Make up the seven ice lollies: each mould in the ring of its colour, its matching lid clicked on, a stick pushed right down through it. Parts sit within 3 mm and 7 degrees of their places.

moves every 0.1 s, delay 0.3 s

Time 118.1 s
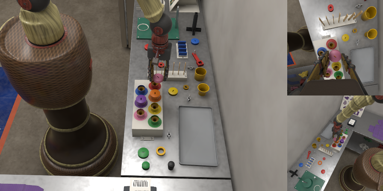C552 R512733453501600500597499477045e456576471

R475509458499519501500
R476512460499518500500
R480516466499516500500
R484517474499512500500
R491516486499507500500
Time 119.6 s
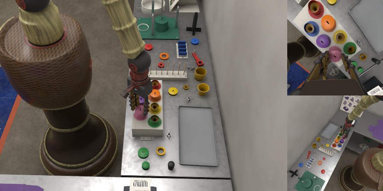C552 R494746421500600500573500432045e452584449

R499507501500502500500
R499507501
R499506501
R498506501
R498507501
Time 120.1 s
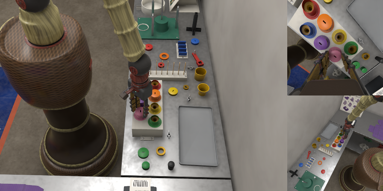C552 R494750421500600500569500427045e454587448

R499508501
hold
hold
R498505501
R498502501500500500511
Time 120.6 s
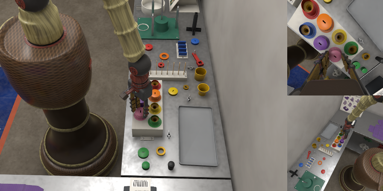C552 R494750421500600500568500427045e455588448

R498501501
R498500501
hold
hold
R499497501
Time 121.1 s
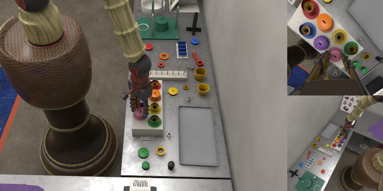C552 R494750421500600500568500427046e455587448

hold
hold
hold
hold
hold
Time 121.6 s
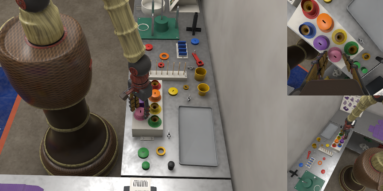C552 R493750421500600500568500427056e455587448

R499498502
R499498503
hold
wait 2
R499493501
R499487500500500500503
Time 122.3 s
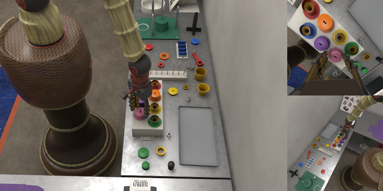C552 R494750422500600500569500427056e455587448

R499478496
R499474490500499500500
R502478476
R503489463500499500500
R504501454500498500500
R504508451500498500500
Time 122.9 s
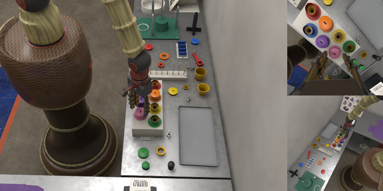C552 R494743420500600500569500428056e451582449

R503515452500498500500
R502521456
R501529465499499500500
R501534473498499500500
R500535484
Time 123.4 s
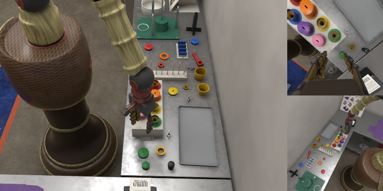C552 R495744397500600501571501430059e451589437

R500530493499499499500
R500521499
R499512501
hold
hold
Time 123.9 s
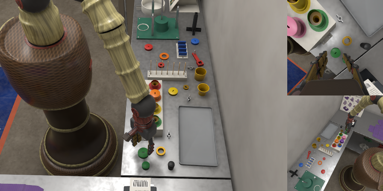C552 R496761384499600501572501431059e455605426

R499498501
hold
R499499501
R499502501
R499506500499500500500
R499509500
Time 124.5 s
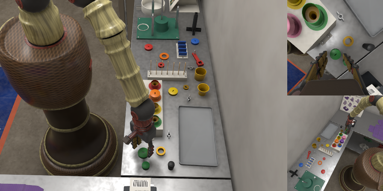C552 R496765384500600500572500431059e456607425

R500509501
R500508501
R500505501500500500478
R499503501
hold
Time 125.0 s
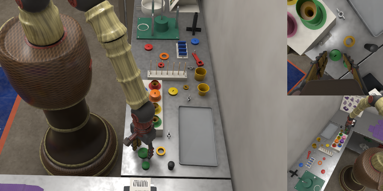C552 R496769384500600500572500431059e457610424

hold
hold
hold
hold
hold
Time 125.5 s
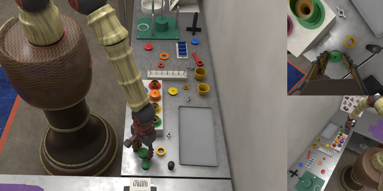C552 R496771383500600500572500431052e458612423

hold
R499492501
R499484501500501499500
R500469503500505499500
R501459506500509500500
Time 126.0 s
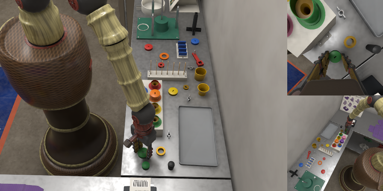C552 R496771384500600500572500431045e458612423

R503458510500514501500
R504465513500517501500
R505474514500519500500
R504480513501520500500
R504484513501520500500
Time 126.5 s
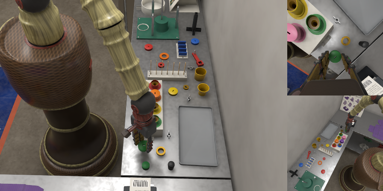C552 R497758385500600499566499425045e454600428

R505486513500519500500
R504488514500519500500
R504490514500520500500
R504491514500520500500
R504493514500519500500
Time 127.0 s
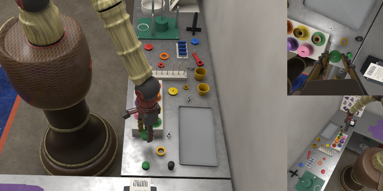C552 R500746392500600499533499406045e453593435

R504494513501519500500
R504494513501519500500
R504494513500519500500
R504495513500520500500
R504495514500520500500
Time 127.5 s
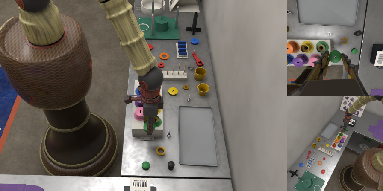C552 R503743399499600500498500400045e454590439

R504496514500519500500
R505496514500519500500
R504498513500520500500
R504499513500519499500
R504501513500519499500
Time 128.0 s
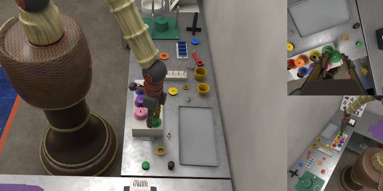C552 R506741405499600500463499407045e455588443

R504503512500517500500
R503506510500513500500
R501509506500508500500
R500509503
R499505501500501499500
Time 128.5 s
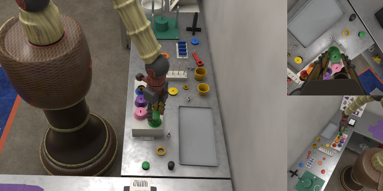C552 R508742411499600500434499425045e457588446

hold
hold
Re508501498
hold
hold
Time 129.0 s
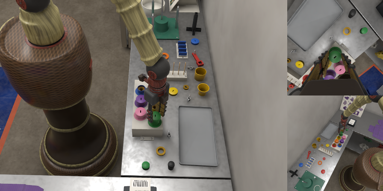C552 R509746413500600500429500430045e459590446

R499501501
R498503501
R498506501
R499507501
R499508501
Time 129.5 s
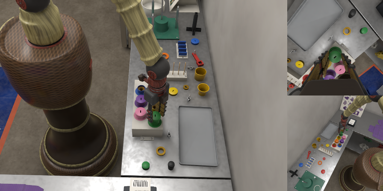C552 R509746413500600500429500430045e459590446

R500507501
R499498501500500500500
hold
hold
hold
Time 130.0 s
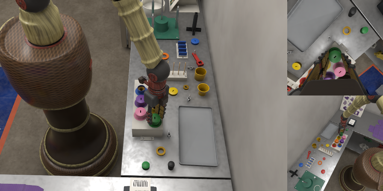C552 R509749413499600499429499430045e461592445

hold
hold
R499497501
R499495501
R499493501
R499491501
